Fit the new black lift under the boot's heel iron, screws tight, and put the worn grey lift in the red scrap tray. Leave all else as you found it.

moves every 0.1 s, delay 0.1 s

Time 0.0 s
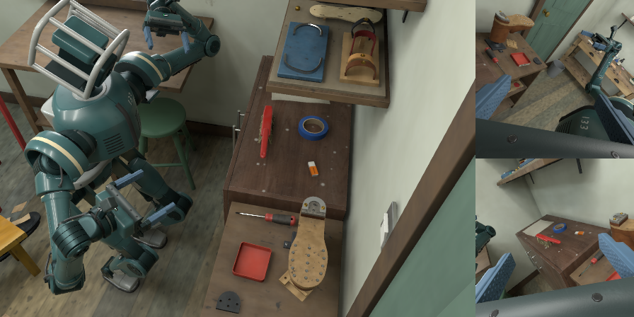C549 R452697397571515569568512428110e387758372 L449689526524531408414463465110e473733600

hold
R500498500 L500498500
R500493500e500493500 L500493500e500493500
R500485500e500485500 L500485500e501485499
R500479500e500479500 L500479500e499479501
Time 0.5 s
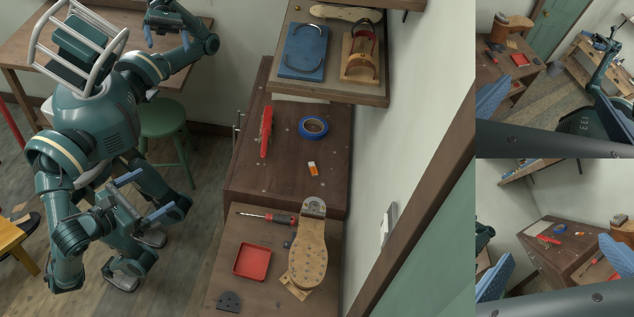C549 R452695397571515569568512428110e387757372 L449686526524531408414463465110e473732600

R500474500e501475499 L500474500e495475505
R500474500e501475499 L500474500e496475504
R500477500e500477500 L500477500e500477500
R500478500e500478500 L500478500e501478499
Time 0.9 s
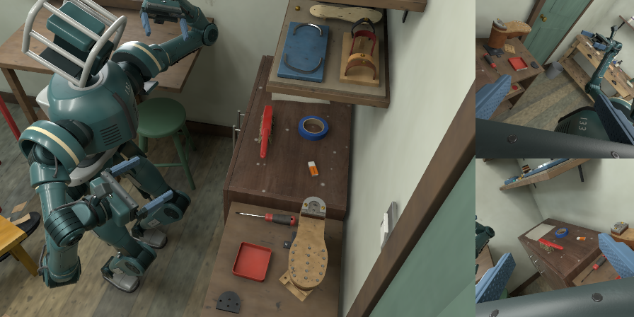C549 R452684397571515569568512428110e387747371 L449676526524531408414463465110e471722601

R500477500e500478500 L500478500e500477500
R500478500e500479500 L499479500e500478500
R500480500e499480500 L500480500e501479499
R500481500e499481500 L500480500e501480499
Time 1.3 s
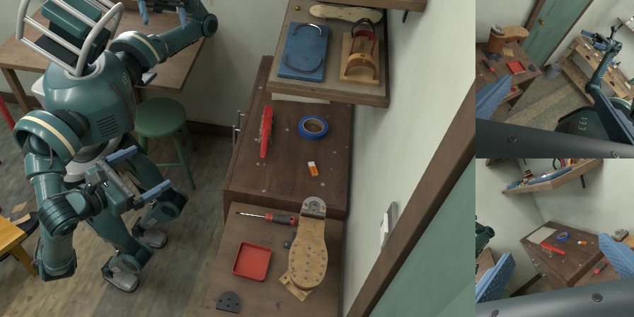C549 R452675397571515569568512428110e387737371 L449666526524531408414463465110e472712601

R500480500e500480500 L500480500e500480500
R500482500e500481501 L500481500e501481499
R500486500e498485502 L500486500e506485494
R500493500 L500493500e506492494
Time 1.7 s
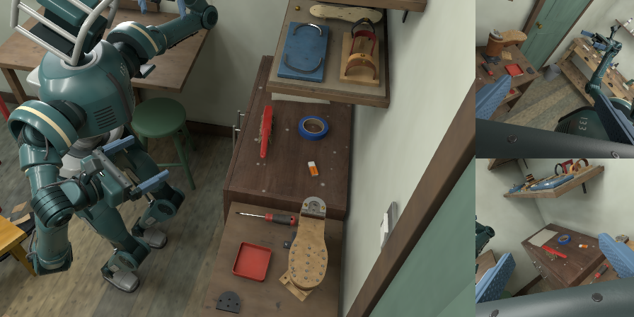C549 R452667397571515569568512428110e387729371 L449658526524531408414463465110e472704601

hold
hold
hold
hold
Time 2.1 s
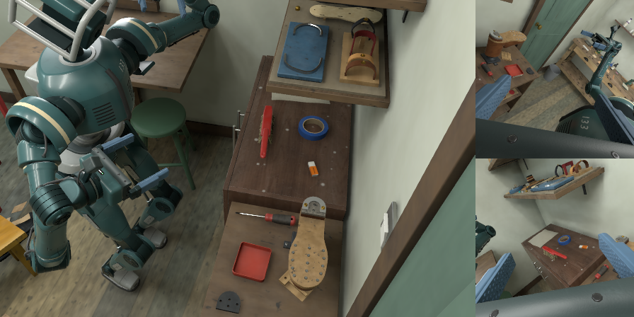C549 R452666397571515569568512428110e386727372 L449657526524531408414463465110e473702599

hold
B502498502
B505494507
B509488513
B514483519
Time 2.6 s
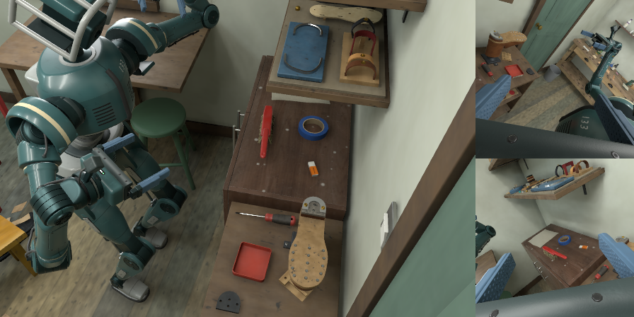C549 R453665397570515570569512428110e388727371 L449657525525531408414463465110e473702599

B518478524
B522474529
B525471533
B527468536
